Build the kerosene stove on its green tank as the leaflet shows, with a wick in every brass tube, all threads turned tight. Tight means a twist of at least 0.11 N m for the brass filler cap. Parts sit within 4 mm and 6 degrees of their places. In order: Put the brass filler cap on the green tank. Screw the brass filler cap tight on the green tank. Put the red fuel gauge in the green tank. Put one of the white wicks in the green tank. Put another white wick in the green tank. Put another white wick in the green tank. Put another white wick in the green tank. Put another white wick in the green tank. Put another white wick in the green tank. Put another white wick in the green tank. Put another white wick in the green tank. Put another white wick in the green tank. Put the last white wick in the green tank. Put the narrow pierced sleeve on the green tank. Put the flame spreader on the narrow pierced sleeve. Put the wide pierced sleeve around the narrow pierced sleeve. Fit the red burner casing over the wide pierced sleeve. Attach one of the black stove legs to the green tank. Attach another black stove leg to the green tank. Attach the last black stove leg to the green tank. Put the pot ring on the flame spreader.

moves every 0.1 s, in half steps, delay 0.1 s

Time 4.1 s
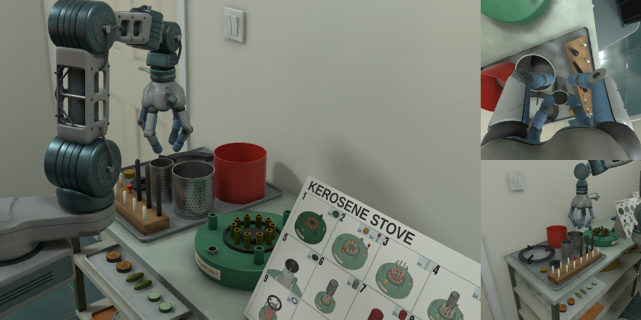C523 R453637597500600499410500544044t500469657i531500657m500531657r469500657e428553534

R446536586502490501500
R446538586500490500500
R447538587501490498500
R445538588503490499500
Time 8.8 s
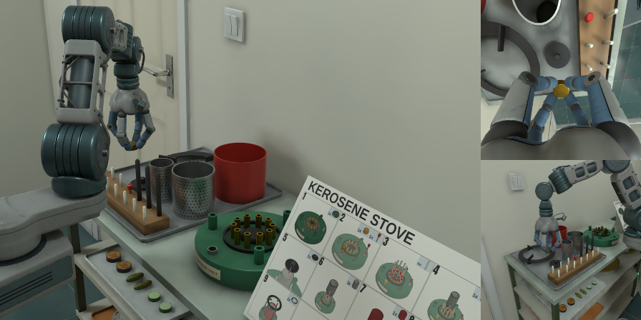C523 R428652637500600501404500528026t500478657i523500657m500523657r477500657e421562571

R548460412498504499500
R550472409498506499500
R550480406
R550484406499504502500
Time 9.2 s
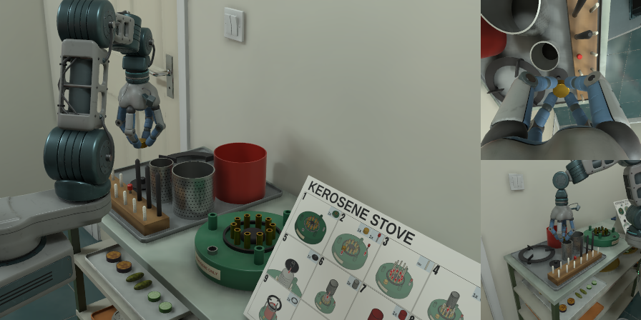C523 R438644618501600501405500532026t500478657i523500657m500523657r477500657e425556552

R550484406499504502500
R551482407497504501500
R551482407497504501500
R550482406498506499500
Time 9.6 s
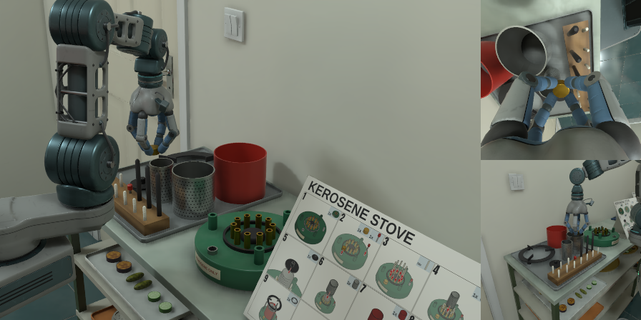C523 R451640595500600500406500535026t500478657i523500657m500523657r477500657e427552530

R550482406
R550482406500504500500
R551484407499506502500e498500434
R550484406497506501500
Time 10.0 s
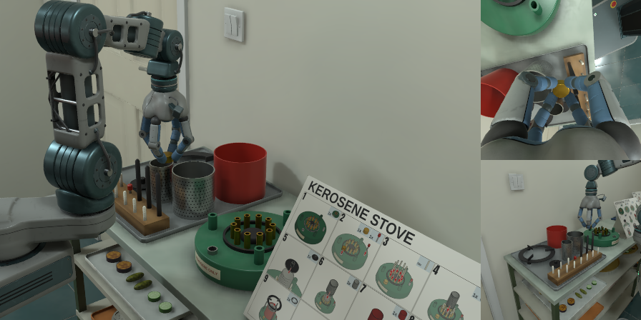C523 R461636575500600501408500538026t500478657i523500657m500523657r477500657e426552514

R550482406498504499500
R549482408498504499500
R550484406500504500500
R551484407500504500500
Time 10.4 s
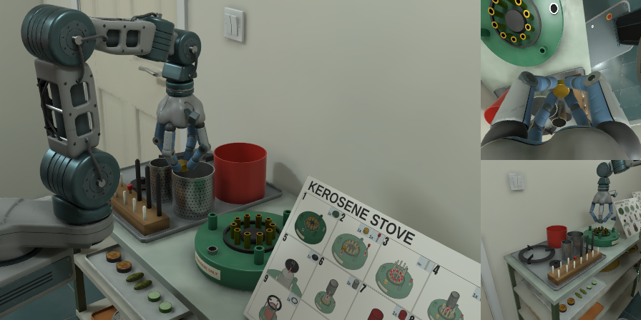C523 R471633557500600500409500540026t500478657i523500657m500523657r477500657e424552506

R551490407498506499500
R550502409498506499500
R545524413498506499500
R543546420
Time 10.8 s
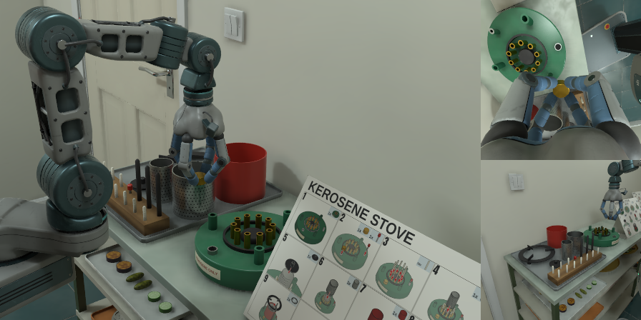C523 R483633535500600501410500544026t500478657i523500657m500523657r477500657e422552498

R532570440500502500500
R522584459
R511582479
R503568492498500499500
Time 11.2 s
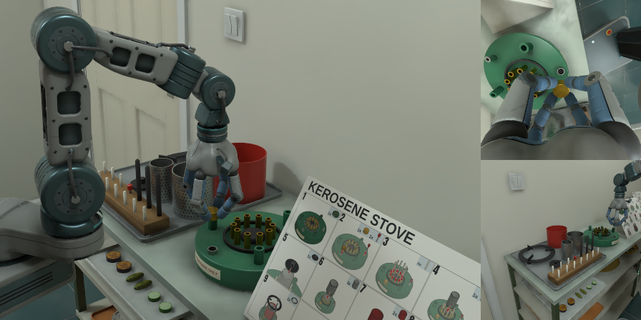C523 R488648525499600501411499545026t500478657i523500657m500523657r477500657e427552498

R500538500
hold
R500500500
hold
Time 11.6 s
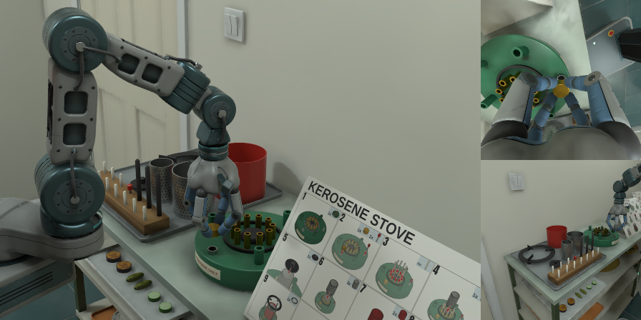C523 R488654525500600500411500545026t500478657i523500657m500523657r477500657e432552500

hold
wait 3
R499518502
R499534502
R499538502
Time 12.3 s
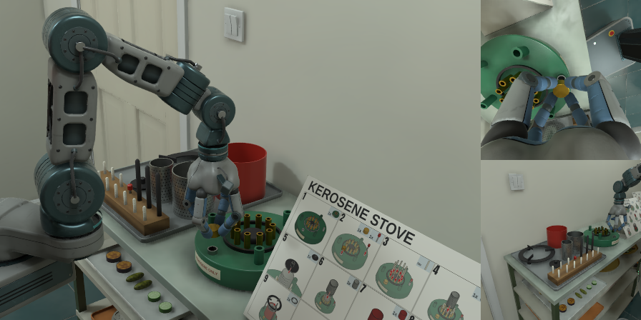C523 R488656525500600500411500545026t500478657i523500657m500523657r477500657e432553500

R498532499
R498518499
hold
hold
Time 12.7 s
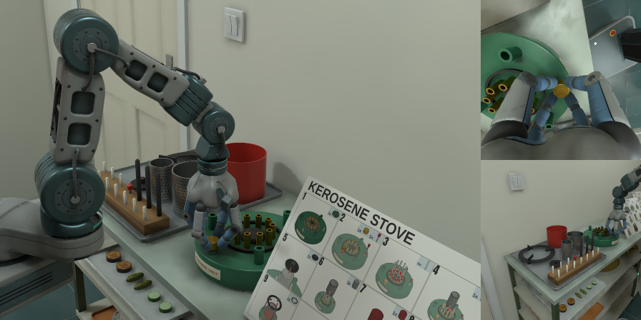C523 R488663525500600500411500545026t500478657i523500657m500523657r477500657e436553502

R500502500
R500506500
R500508500
R499506502
R499504502
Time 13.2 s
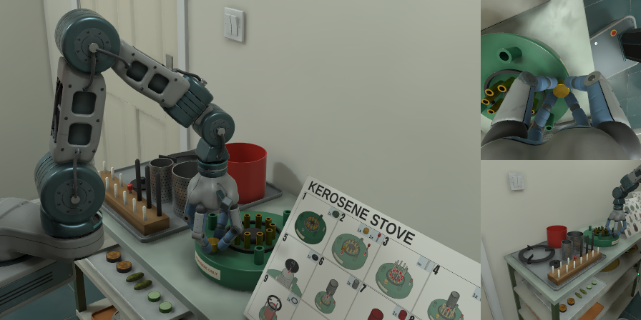C523 R488664525500600500411500545026t500478657i523500657m500523657r477500657e436553502

hold
R500500500
hold
R500500500
R500504500
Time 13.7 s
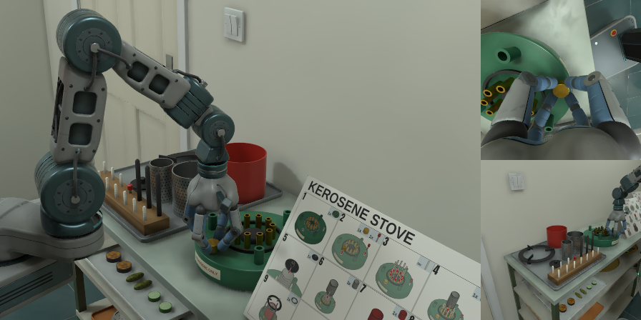C523 R488664525500600500411500545026t500478657i523500657m500523657r477500657e437553502

R500506500500508500500
R500504500500544500500
R500502500500584500500
R500500500500602500500
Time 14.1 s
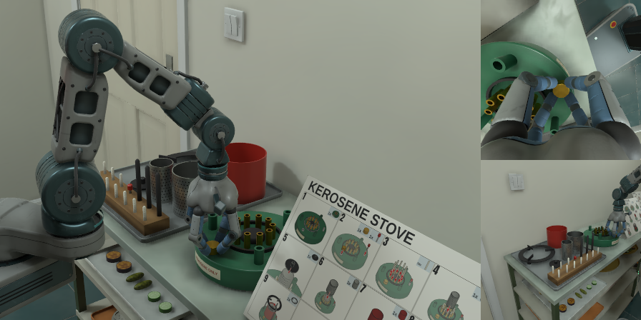C523 R488665525500600500429500571026t500478657i523500657m500523657r477500657e437553503

R499500502500606500500
R499500502498606499500
R502498501498606499500t500512495i481501491m500479489r520501490
R502498501500606500500e500498507
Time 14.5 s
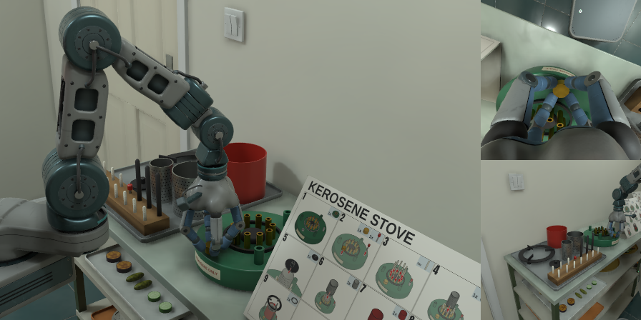C523 R488665525500600500490500599026t500478657i523500657m500523657r477500657e436553506

R502498501500606500500i481501491r520501490
R502498501500606500500t500512494i481501490r520501489
R502498501500606500500
R502498501500606500500
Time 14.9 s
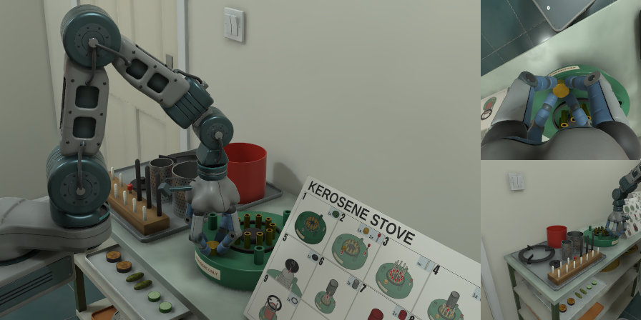C523 R488665525500600500563500577026t500478657i523500657m500523657r478500657e436553508

R502498501500606500500
R502498501500606500500
R500498500501606498500
R502498501499606497500
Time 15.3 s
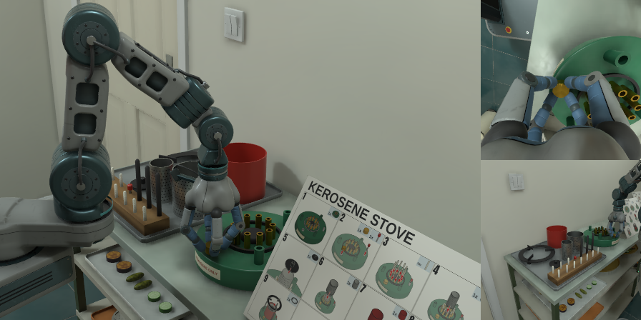C523 R488665525499600500600501510026t500478657i523500657m500523657r478500657e436552512

R502498501500608500500
R502498501500608500500
R502498501500606500500
R500498500500606500500
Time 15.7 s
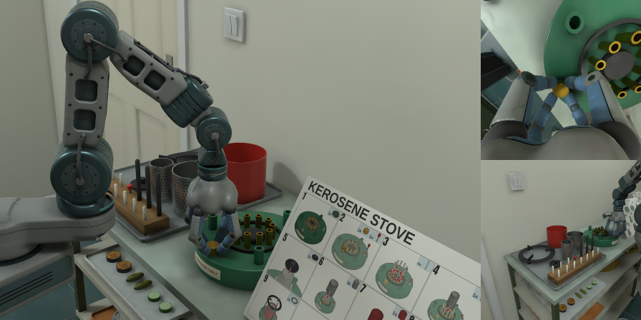C523 R488665525500600500577500436026t500478657i522500657m500523657r477500657e435552517

R500498500500606500500
R500498500500606500500e496500514
R500498500500606500500
R500496500500606500500
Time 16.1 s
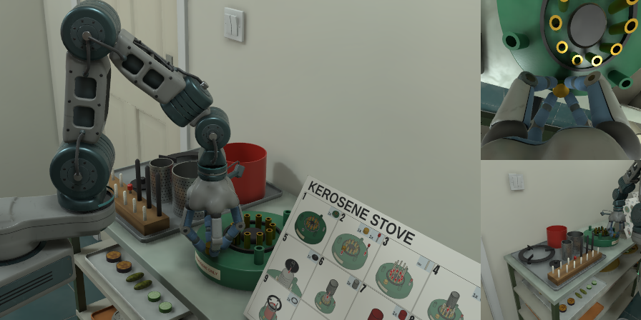C523 R488666525500600501499501400026t500478657i523500657m500523657r477500657e434552521

R500496500498606499500
R500498500498606499500
R500496500500598500500
R500496500500562500500
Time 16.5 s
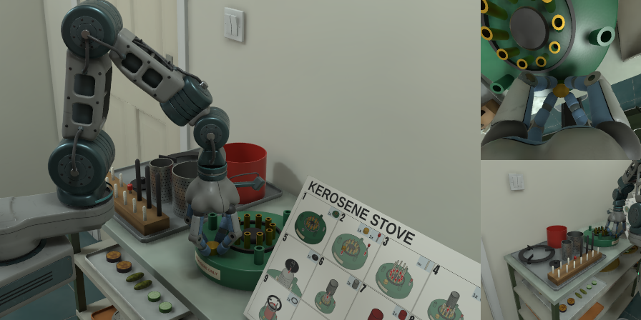C523 R488666525500600500436500423026t500478657i523500657m500523657r477500657e434553525

R500496500500524500500
hold
hold
Rt500509496i485501493m500484492r515501493
Rt500503499i495500498m500494498r505500498
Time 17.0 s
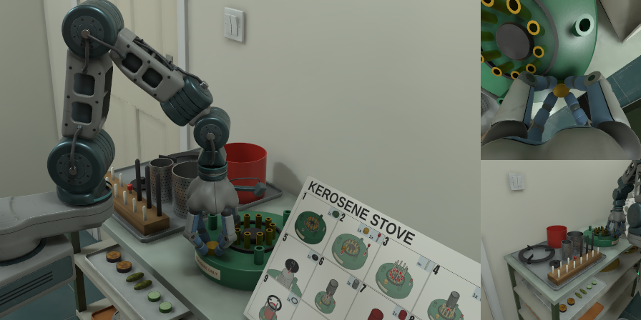C523 R488665525500600500423500436027t500477657i523500657m500523657r477500657e434553526

Rt500499500i501500500m500501500r499500500
Rt500497500i503500500m500503500r497500500
R500498500t500496500i504500500m500504500r496500500
hold
Rt500497500
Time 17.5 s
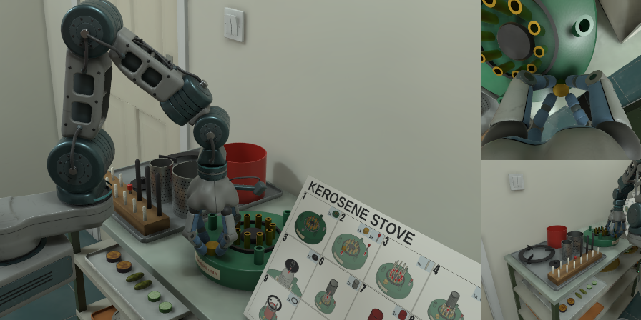C523 R488665525500600500423500436034t500474657i526500657m500527657r474500657e433553526

Rt500498500i502500500m500502500r498500500
R500500500500492500500t500498500i502500500
R500500500500454500500
R500500500500414500500m500501500r499500500
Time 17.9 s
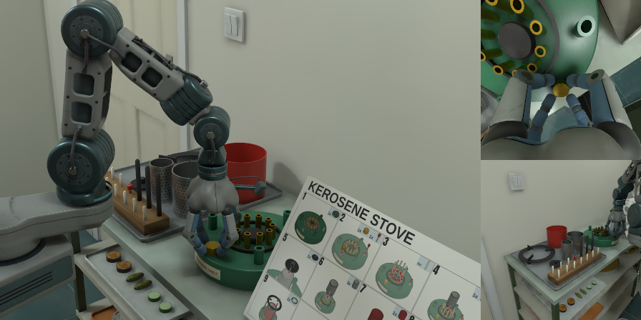C523 R488665525500600500433500426039t500471657i529500657m500529657r471500657e433553526

R500500500500396500500e501498477
R500500500500392500500
R498500499500390500500
R500500500500390500500
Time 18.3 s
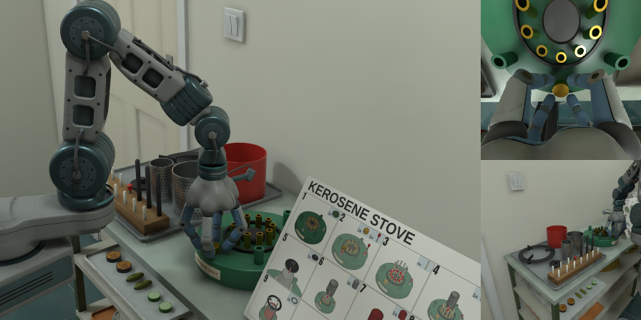C523 R488665525500600500495500400040t500471657i529500657m500529657r471500657e434552522

R500500500500390500500
R500500500500390500500
R500500500499390502500
R500500500499392502500
